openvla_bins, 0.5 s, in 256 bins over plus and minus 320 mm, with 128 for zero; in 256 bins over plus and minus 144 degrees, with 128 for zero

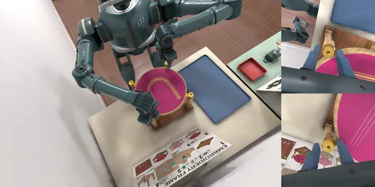R 50 113 804, 18 38 91, 43 -86 28, 37. L 137 -164 896, 18 38 91, 54 73 -41, 37. Base. Camera 982, -18 -38 -91

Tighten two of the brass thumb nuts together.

128 128 128 119 109 82 86 128 128 128 119 108 79 86 128 128 128
